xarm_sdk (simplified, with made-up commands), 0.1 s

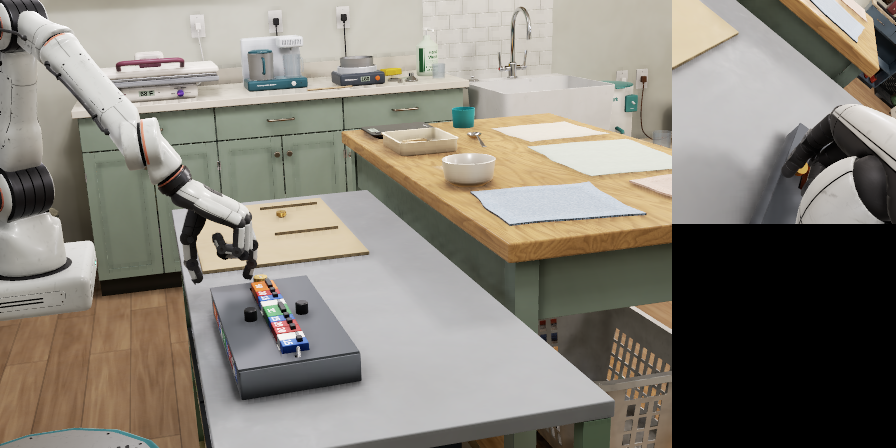R 450 -327 82, -4 0 -100, 100 2 -4, 48, tips 21 18 176, 21 115 178, 9 62 105, -14 57 94, -30 56 85. Base. Camera 339 -1883 605, 20 94 -27, 97 -23 -5
arm.set_servo_cartesian([450.4, -326.8, 82.3, -177.5, 0.2, 91.1])
arm.set_gripper_position(302)
arm.move_thumb(21.4, 18.5, 176.3)
arm.move_index(21.1, 114.6, 178.2)
arm.move_middle(9.0, 61.6, 105.2)
arm.move_ring(-13.8, 57.2, 94.0)
arm.move_little(-30.0, 55.8, 84.9)
base.move(0.0, 0.0, 0.0)

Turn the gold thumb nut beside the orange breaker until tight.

arm.set_servo_cartesian([456.4, -331.6, 80.9, -176.9, -0.2, 91.2])
arm.set_gripper_position(303)
arm.move_index(21.1, 114.5, 178.2)
arm.move_middle(9.1, 61.6, 105.3)
arm.move_ring(-13.8, 57.1, 93.3)
arm.move_little(-30.5, 55.7, 84.3)
base.move(0.1, 0.0, 0.0)
